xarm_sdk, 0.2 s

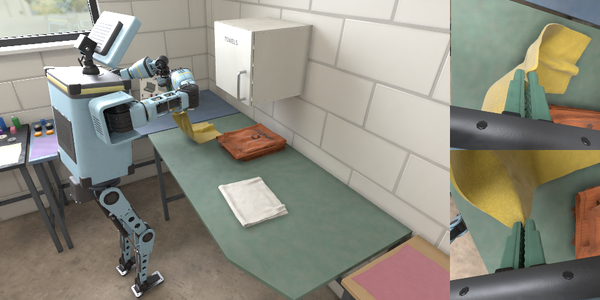R 498 11 263, 12 -4 -99, 97 -21 12, 3. L 543 223 284, 14 -4 -99, 97 -21 15, 4. Base. Camera -405 -1312 950, 58 63 -52, 73 -68 -1
right.set_servo_cartesian([498.1, 11.3, 263.3, 173.0, 0.8, 77.4])
right.set_gripper_position(23)
left.set_servo_cartesian([543.2, 223.5, 283.7, 171.6, 0.5, 77.5])
left.set_gripper_position(30)
base.move(0.0, 0.0, 0.0)

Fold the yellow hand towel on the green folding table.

right.set_servo_cartesian([498.1, 10.9, 268.3, 172.6, 0.7, 77.4])
right.set_gripper_position(0)
left.set_servo_cartesian([542.4, 223.5, 289.6, 171.2, 0.5, 77.5])
left.set_gripper_position(17)
